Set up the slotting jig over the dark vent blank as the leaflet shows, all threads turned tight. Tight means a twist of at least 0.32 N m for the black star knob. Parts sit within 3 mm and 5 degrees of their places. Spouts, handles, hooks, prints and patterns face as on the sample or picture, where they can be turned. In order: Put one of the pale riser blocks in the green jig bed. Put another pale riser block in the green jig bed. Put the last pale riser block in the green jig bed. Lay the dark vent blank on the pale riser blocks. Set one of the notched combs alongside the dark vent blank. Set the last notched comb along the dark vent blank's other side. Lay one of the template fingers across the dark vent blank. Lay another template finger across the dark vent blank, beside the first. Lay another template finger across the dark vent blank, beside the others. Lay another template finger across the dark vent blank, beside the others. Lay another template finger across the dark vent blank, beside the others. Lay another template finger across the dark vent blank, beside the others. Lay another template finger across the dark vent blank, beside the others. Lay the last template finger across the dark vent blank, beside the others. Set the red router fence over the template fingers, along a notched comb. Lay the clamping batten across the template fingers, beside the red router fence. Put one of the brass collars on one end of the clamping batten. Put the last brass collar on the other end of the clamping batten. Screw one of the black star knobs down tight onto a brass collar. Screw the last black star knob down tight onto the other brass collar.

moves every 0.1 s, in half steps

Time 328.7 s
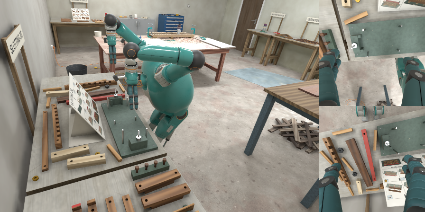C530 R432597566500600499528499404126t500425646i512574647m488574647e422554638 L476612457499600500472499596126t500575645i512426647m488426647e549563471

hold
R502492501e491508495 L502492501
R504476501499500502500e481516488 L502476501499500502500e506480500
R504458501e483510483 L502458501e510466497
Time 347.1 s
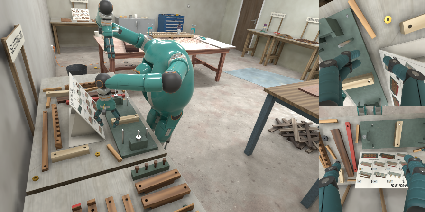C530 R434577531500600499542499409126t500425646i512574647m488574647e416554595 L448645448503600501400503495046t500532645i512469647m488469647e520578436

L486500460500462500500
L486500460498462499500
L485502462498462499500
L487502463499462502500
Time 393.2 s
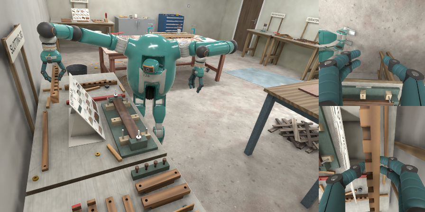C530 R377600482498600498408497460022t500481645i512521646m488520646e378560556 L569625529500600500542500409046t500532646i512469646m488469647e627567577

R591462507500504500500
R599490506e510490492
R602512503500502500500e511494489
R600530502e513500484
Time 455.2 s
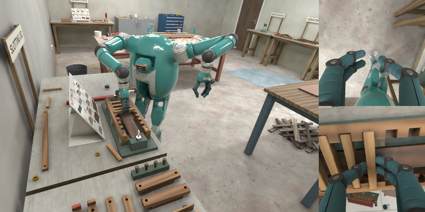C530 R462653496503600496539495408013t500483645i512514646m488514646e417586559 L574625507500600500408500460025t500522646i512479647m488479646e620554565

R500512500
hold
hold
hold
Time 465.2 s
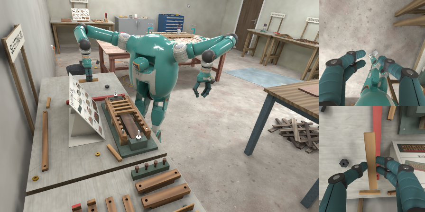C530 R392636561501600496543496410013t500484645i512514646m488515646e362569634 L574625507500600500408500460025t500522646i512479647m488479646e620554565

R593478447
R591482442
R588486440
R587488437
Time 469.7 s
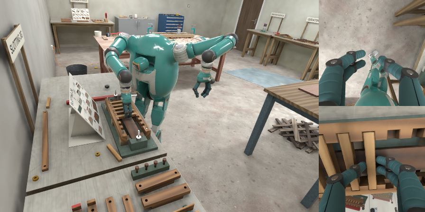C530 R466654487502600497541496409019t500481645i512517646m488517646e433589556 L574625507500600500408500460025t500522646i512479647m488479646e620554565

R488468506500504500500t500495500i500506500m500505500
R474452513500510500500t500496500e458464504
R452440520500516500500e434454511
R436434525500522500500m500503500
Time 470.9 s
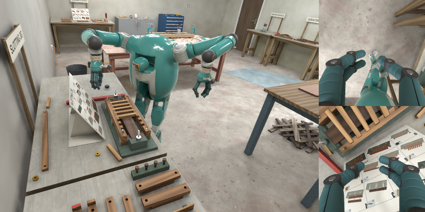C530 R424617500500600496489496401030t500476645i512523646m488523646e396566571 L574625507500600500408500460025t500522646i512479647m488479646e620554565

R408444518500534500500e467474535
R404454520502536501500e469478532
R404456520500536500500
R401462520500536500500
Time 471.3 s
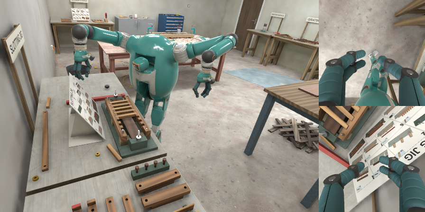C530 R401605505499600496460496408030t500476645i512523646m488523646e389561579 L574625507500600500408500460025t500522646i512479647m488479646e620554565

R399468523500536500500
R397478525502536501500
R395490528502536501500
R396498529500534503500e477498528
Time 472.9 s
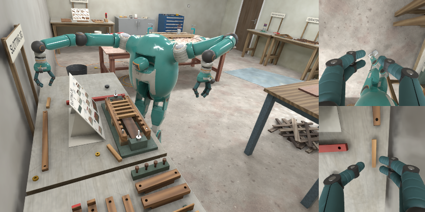C530 R329640534497600498409496460030t500476645i512523646m488523646e370579599 L574625507500600500408500460025t500522646i512479647m488479646e620554565

R469592522500506500500e495540503
R477584515e500540500
R487566510e503534497
R493548505499502502500e505526497
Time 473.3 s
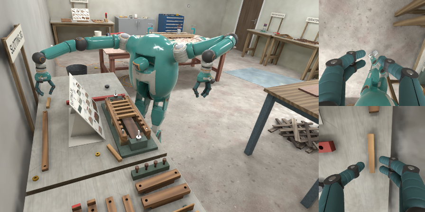C530 R325656537497600498408496462030t500476645i512523646m488523646e369587599 L574625507500600500408500460025t500522646i512479647m488479646e620554565

R497536503e503520497
R499526502500500500500
R500520500
R498510499
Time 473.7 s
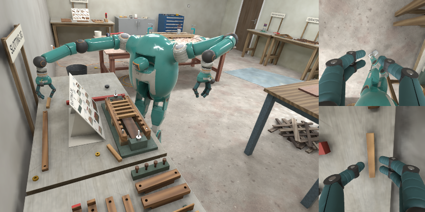C530 R324661537496600498408496462030t500476645i512523646m488523646e370591598 L574625507500600500408500460025t500522646i512479647m488479646e620554565

hold
hold
hold
R500508500
R500516503
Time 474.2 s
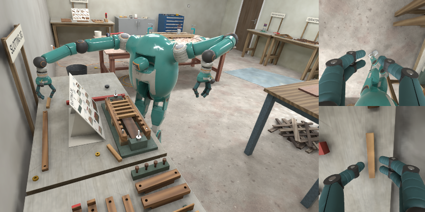C530 R324662537496600498408496462030t500476645i512523646m488523646e371592598 L574625507500600500408500460025t500522646i512479647m488479646e620554565

R500526503500502500500
R500532503
R500534500
R500530500t500504500i500496500m500496500
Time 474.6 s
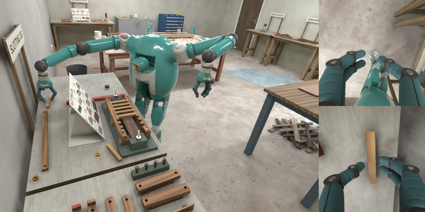C530 R324669538496600498407496463030t500476645i512523646m488523646e371595597 L574625507500600500408500460025t500522646i512479647m488479646e620554565

R500520500
R501512498t500504500i500495500m500496500
Rt500504500i500495500m500496500
Rt500504500i500495500m500496500
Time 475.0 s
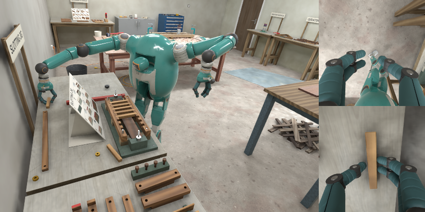C530 R325672537496600498407496463022t500480645i512519646m488519646e372597596 L574625507500600500408500460025t500522646i512479647m488479646e620554565

Rt500504500i500495500m500496500
Rt500504500i500495500m500495500
Rt500499500i500501500m500495500
Rt500504499i500497499m500498499
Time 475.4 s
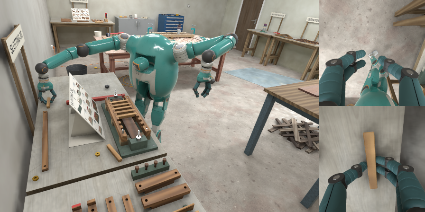C530 R324672537496600498407496463016t500482646i512515647m488516647e372597596 L574625507500600500408500460025t500522646i512479647m488479646e620554565

Rt500510496i500493497m500494497
R502490501500496500500t500517493i500488495m500491495
R505478504500490500500i500488495m500489496
R512466507500482500500t500516493i500487495
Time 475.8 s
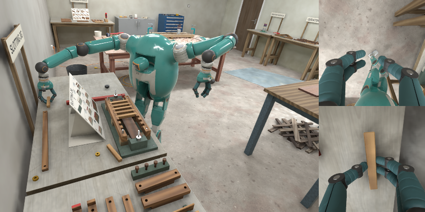C530 R325669538496600498409496460013t500484645i512515646m488515646e371595598 L574625507500600500408500460025t500522646i512479647m488479646e620554565

R520462511501472498500m500489496
R524460515501466498500
R529462516500462500500
R529464516500462500500e481464542
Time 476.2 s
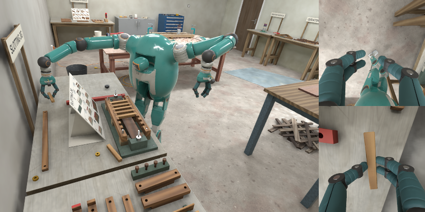C530 R329662540497600497419496442013t500484645i512515646m488515646e366589607 L574625507500600500408500460025t500522646i512479647m488479646e620554565

R530464517500462497500
R533464517500462497500
R534462518500462500500
R536462519500462500500
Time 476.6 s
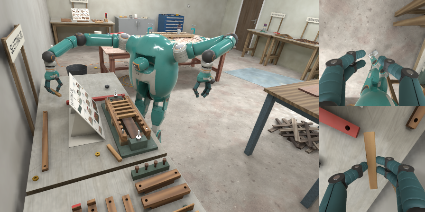C530 R336654544498600496438496421013t500484645i512515646m488515646e363582616 L574625507500600500408500460025t500522646i512479647m488479646e620554565

R536462522501462498500
R539464522501462498500
R542462521500462500500
R547460525500462500500
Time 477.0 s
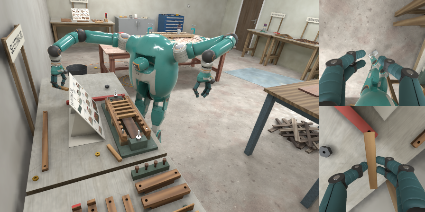C530 R346645549498600496467495406013t500484645i512515646m488515646e362577624 L574625507500600500408500460025t500522646i512479647m488479646e620554565

R551458529501462498500
R556456530500464497500
R557458528500466497500
R546468522501474498500e503476525
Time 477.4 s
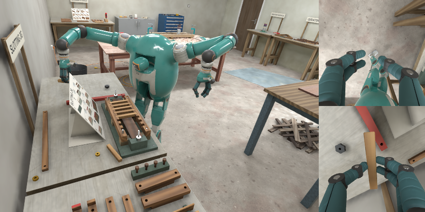C530 R358636555500600495494495400013t500484645i512515646m488515646e361572632 L574625507500600500408500460025t500522646i512479647m488479646e620554565

R531478515500484500500
R516488508500492500500
hold
hold
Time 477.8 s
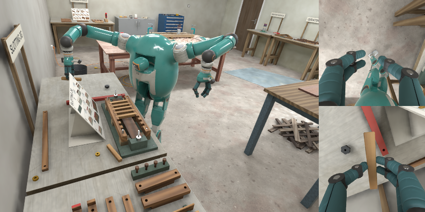C530 R362633558500600495502495400013t500484645i512515646m488515646e362569635 L574625507500600500408500460025t500522646i512479647m488479646e620554565

hold
hold
B500501499
B501503497
B501506496
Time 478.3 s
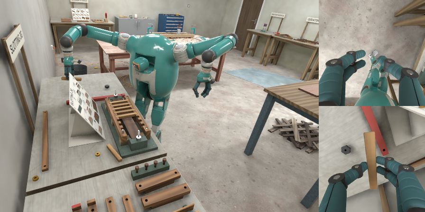C530 R362633558500600495501495400013t500484645i512515646m488515646e362569635 L574625506500600500408500460025t500522646i512479647m488479646e620554565

B502509494
B503511492
B504514490
B504516489
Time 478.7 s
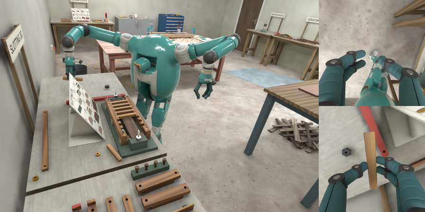C530 R364633558500600496499496400013t500484645i512515646m488515646e366569635 L575625502500600500407500462025t500522646i512479647m488479646e623554559

B505518487
B506521485
B506523484
B507525482
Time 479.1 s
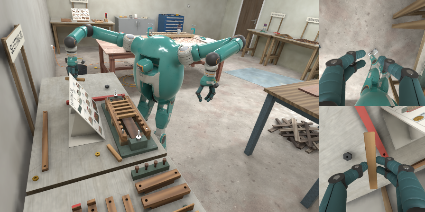C530 R369633558500600495495495400013t500484645i512515646m488515646e374569634 L577625492500600500406500466025t500522646i512479647m488479646e627554547

B508527481
B508528480
B508530479
B509532477
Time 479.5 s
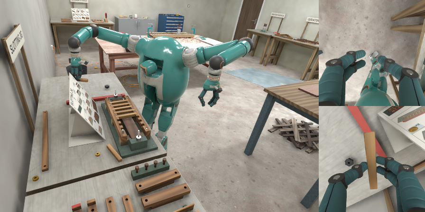C530 R375633557500600496489495401013t500484645i512515646m488515646e385569633 L578625479500600500404500472025t500522646i512479647m488479646e632554531

B510533476
B510534475
B510536474
B510537473
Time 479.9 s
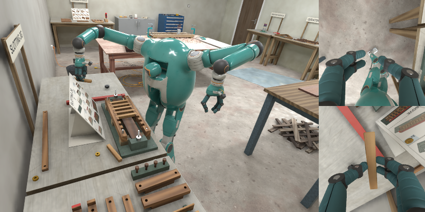C530 R382633556499600496481495402013t500484645i512515646m488515646e397569631 L579625463500600500402500480025t500522646i512479647m488479646e636554511

B511538473
B511539473
B511540472
B511540471
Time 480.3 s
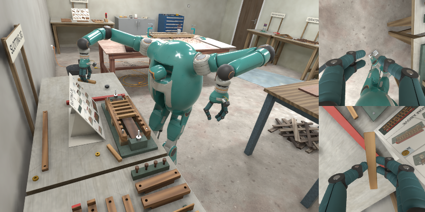C530 R389633554499600496474495403013t500484645i512515646m488515646e412569627 L579625447500600500401500487025t500522646i512479647m488479646e640554488

B512540471
B512540472
B512540472
B511540471
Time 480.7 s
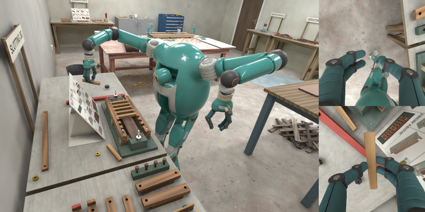C530 R397633551498600496466495406013t500484645i512515646m488515646e426569622 L577625428500600500400500495025t500522646i512479647m488479646e641554463

B511539471
B511538472
B511538473
B511538474
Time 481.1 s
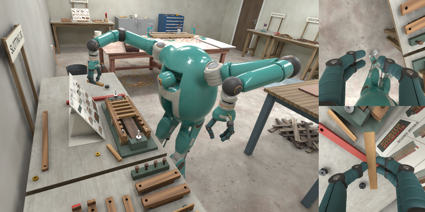C530 R406633548498600496457495410013t500484645i512515646m488515646e440569617 L573625408500600500400500505025t500522646i512479647m488479646e640554440

B510537474
B510535475
B510533476
B509532477
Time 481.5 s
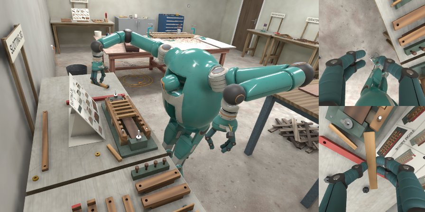C530 R413633544498600496450495413013t500484645i512515646m488515646e452569610 L569625392500600500401500513025t500522646i512479647m488479646e638554418

B509531477
B508530479
R500500500 B507528480
B507526482
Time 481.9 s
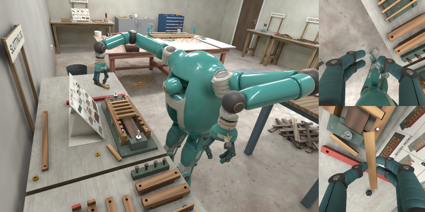C530 R418633540498600496445496417013t500484645i512515646m488515646e462569604 L564625378500600500402500519025t500522646i512479647m488479646e635554401

B507523483
B506521485
B505519486
B505517488
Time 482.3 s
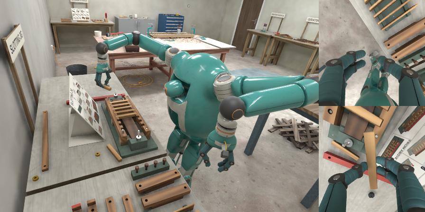C530 R422633538497600496441496419013t500484645i512515646m488515646e468569599 L560625369500600500403500524025t500522646i512479647m488479646e632554388

B504515490
B503512491
B502509493
B502507495
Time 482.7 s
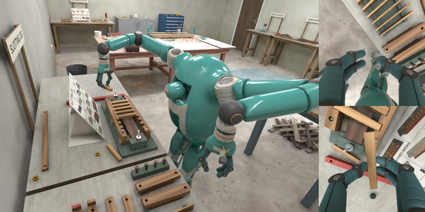C530 R424633536497600497439496421013t500484645i512515646m488515646e472569596 L558625364500600500404500526025t500522646i512479647m488479646e630554381

B501505497
hold
hold
hold
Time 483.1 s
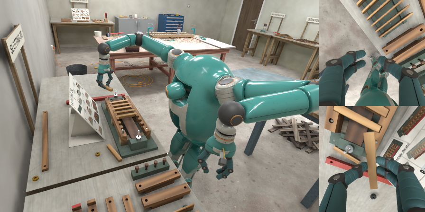C530 R425633536497600497438496421013t500484645i512515646m488515646e473569596 L557625362500600500404500527025t500522646i512479647m488479646e630554379

hold
hold
hold
R506500490500494500500
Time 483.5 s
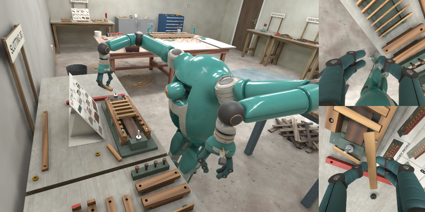C530 R424633536497600497438496421013t500484645i512515646m488515646e473569596 L557625363500600500404500527025t500522646i512479647m488479646e630554379

R516502480500488500500
R528506462500480500500
R538508448500472500500
R546508438500466500500
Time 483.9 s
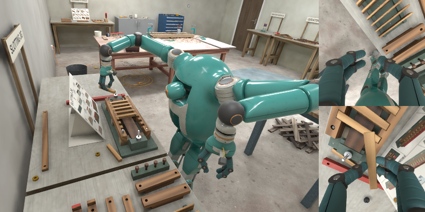C530 R429634530498600496447496415013t500484645i512515646m488515646e471570593 L557625363500600500404500527025t500522646i512479647m488479646e630554379

R550508434500464500500t500515494i500488496m500488496
R552510432500462500500
R552512432500462500500
R552512430500464500500e474506456
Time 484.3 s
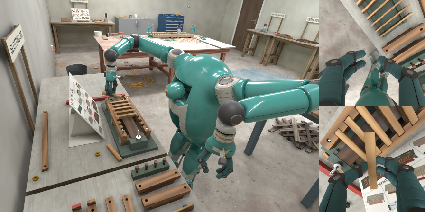C530 R440636516498600496473496404013t500484645i512515647m488515646e466573586 L557625363500600500404500527025t500522646i512479647m488479646e630554379

R554514428498464498500e474506450
R556514430498464498500
R556514428500462500500
R558518426500462500500
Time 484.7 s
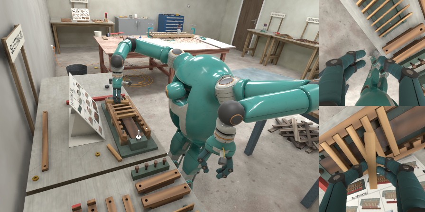C530 R453640498500600496504496400013t500484645i512515647m488515646e460575574 L557625363500600500404500527025t500522646i512479647m488479646e630554379

R560520426500464500500
R560520426498466500500
R560522430498468500500e484514424
R550522442500472500500
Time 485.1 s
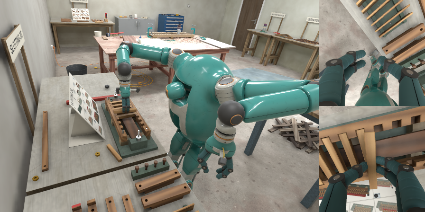C530 R464644484501600496526496404013t500484645i512515647m488515646e456579558 L557625363500600500404500527025t500522646i512479647m488479646e630554379

R538520456500480500500
R522514474498488500500
R510510488
hold
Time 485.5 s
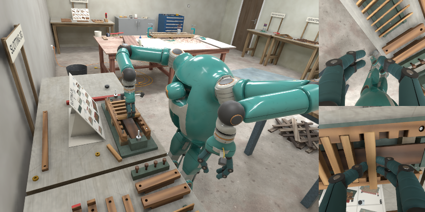C530 R472648476501600496539496408013t500484645i512515647m488515646e455581550 L557625363500600500404500527025t500522646i512479647m488479646e630554379

hold
hold
hold
R498502502
R498502504502498498500
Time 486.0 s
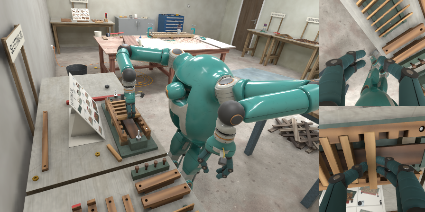C530 R472648476501600496539496408013t500484645i512515647m488515646e455581551 L557625363500600500404500527025t500522646i512479647m488479646e630554379

R494504508
R492506510
R492508510
R496510506502500500500
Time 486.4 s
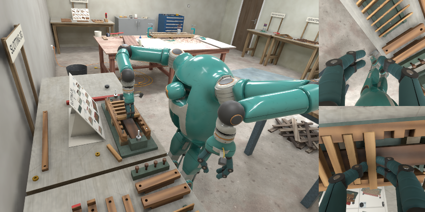C530 R470650478502600497540496408013t500484645i512515647m488515646e455582552 L557625363500600500404500527025t500522646i512479647m488479646e630554379

R498512502
R500514500
R500516500
R500520500
